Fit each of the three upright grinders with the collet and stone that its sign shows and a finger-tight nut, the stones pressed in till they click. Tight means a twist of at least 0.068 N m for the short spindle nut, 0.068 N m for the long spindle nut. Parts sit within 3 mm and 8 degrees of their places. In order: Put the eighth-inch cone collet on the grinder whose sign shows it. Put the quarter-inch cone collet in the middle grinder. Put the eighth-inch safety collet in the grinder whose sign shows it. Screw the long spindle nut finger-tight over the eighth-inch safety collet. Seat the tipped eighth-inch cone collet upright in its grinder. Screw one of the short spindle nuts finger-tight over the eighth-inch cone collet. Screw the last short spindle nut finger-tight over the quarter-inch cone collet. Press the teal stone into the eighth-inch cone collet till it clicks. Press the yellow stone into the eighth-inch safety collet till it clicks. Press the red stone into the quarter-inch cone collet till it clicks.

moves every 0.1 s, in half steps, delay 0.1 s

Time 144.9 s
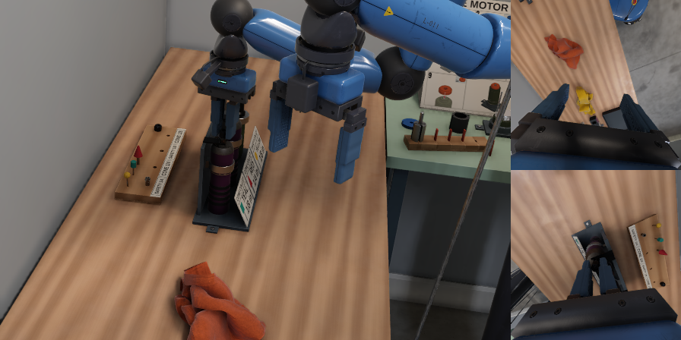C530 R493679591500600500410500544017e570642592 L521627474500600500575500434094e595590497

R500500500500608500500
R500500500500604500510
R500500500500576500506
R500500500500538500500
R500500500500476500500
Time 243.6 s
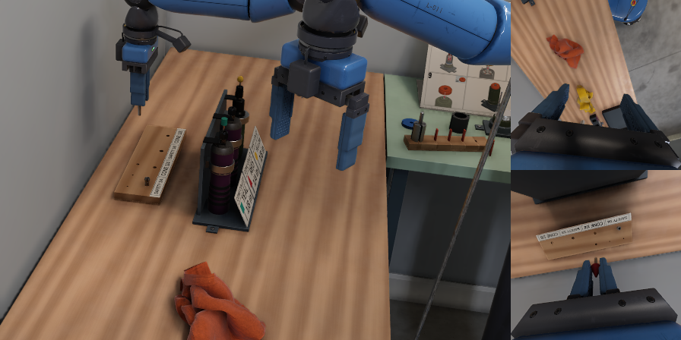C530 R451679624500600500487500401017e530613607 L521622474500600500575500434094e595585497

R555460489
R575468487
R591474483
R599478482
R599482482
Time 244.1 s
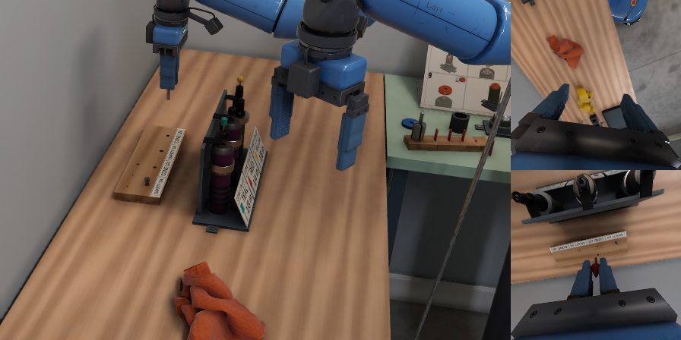C530 R470669621499600500487500401017e549628603 L521622474500600500575500434094e595585497

R595486483501500504500
R591488483502500509500
R579490486502500509500
R562492489502500509500
R540496493502500507500
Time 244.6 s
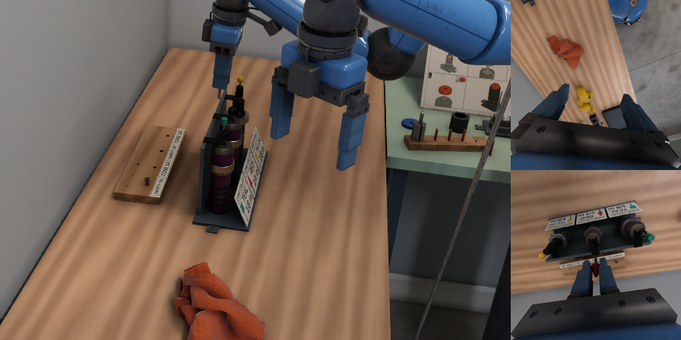C530 R494665617492600502487501401017e572637598 L521622474500600500575500434094e595585497

R524498497
hold
R502500499
hold
hold
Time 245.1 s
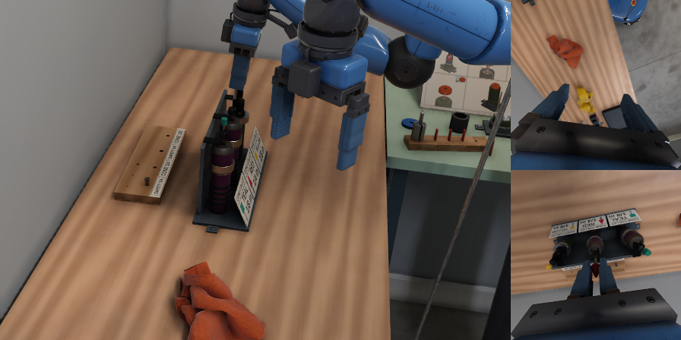C530 R498665616490600502487501401017e575638597 L521622474500600500575500434094e595585497

hold
hold
hold
hold
R497506503499500498500
R494514505499500496500
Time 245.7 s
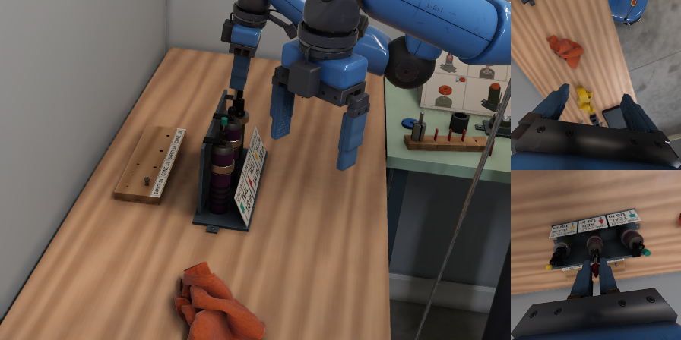C530 R498665616491600502487501401017e575638597 L521622474500600500575500434094e595585497

R493518504498500493500
R493520504498500491500
R497520503498500491500
R498516501498500493500
R500512500
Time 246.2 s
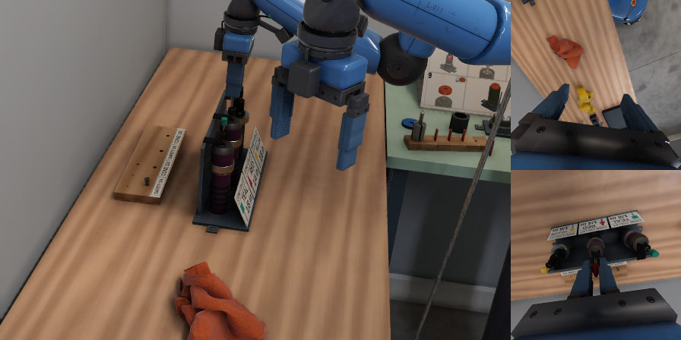C530 R497671617498600501487500401017e571637598 L521622474500600500575500434094e595585497

R500508500499500498500
hold
hold
R500500500
hold
hold
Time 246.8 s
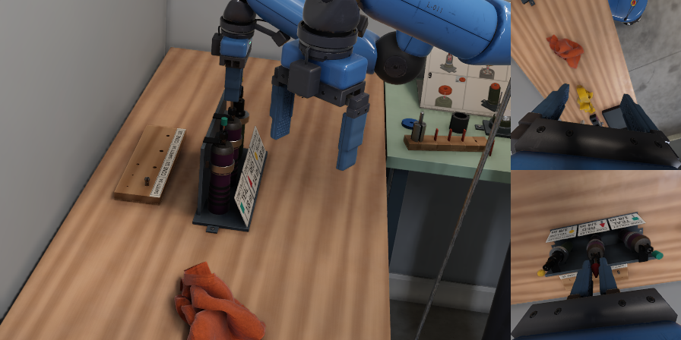C530 R496672617500600500487500401017e570637598 L521622474500600500575500434094e595585497

R502504501
R504510501
R504516499
R504520499
R502520501
R502522501
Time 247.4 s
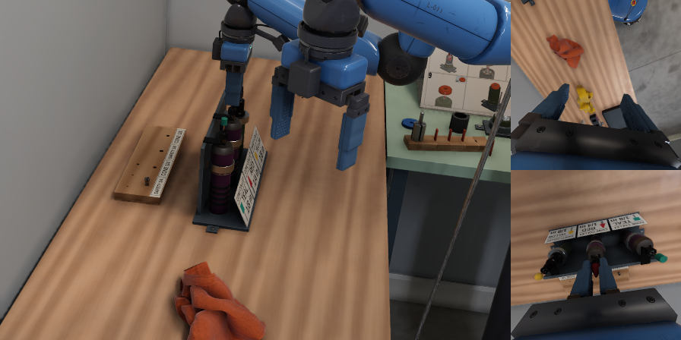C530 R497675617499600500487500401017e572637598 L521622474500600500575500434094e595585497

R502524501
R502526501
R502524501
hold
hold
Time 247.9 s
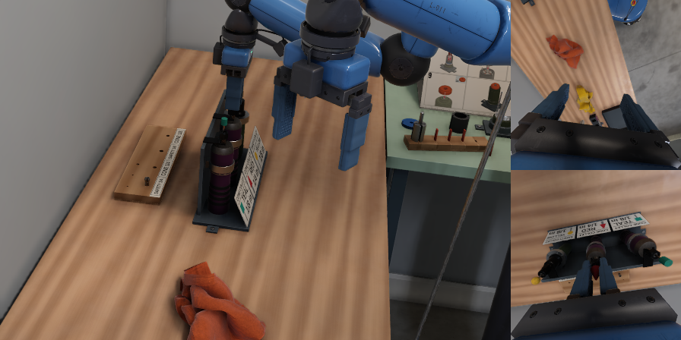C530 R497677617499600500487500401017e573638598 L522622474500600500575500434094e595586497

hold
R500510500
R500506500
R498502499
R498500499501500498510
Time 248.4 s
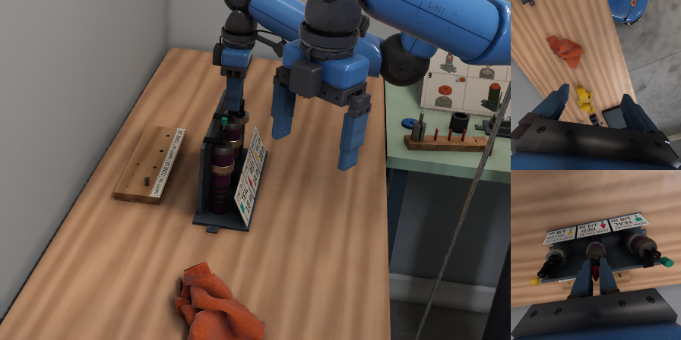C530 R497677617500600500487500401017e572638598 L521622474500600500575500434094e595586497

hold
hold
hold
hold
hold
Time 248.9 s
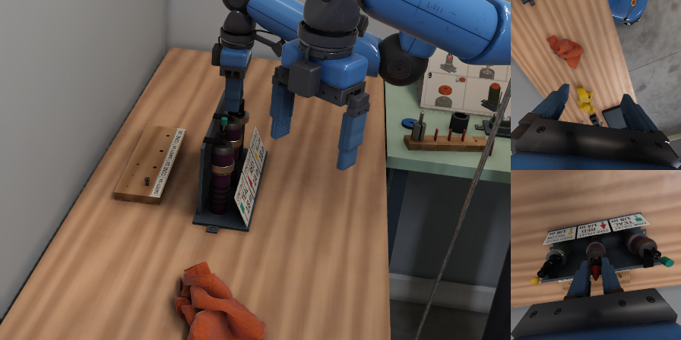C530 R497677617500600500487500401027e572638598 L521622474500600500575500434094e595585497

R499498502
R502490501
R502480501
R502466501501500504500
R502456501502500509500
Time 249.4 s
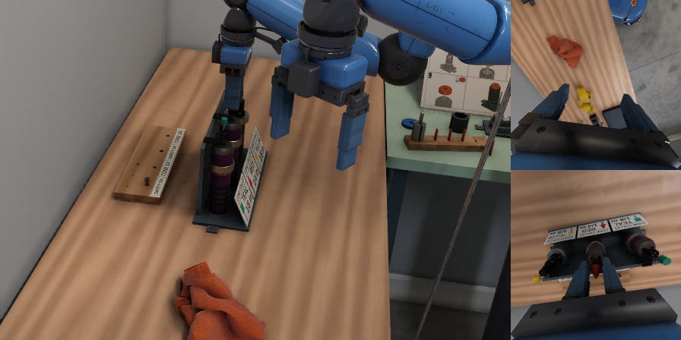C530 R497674617500600500487500401027e572637598 L521622474500600500575500434094e595585497

R504458499503500511500
R503464497503500511500
R502478494502500509500
R498490491
hold
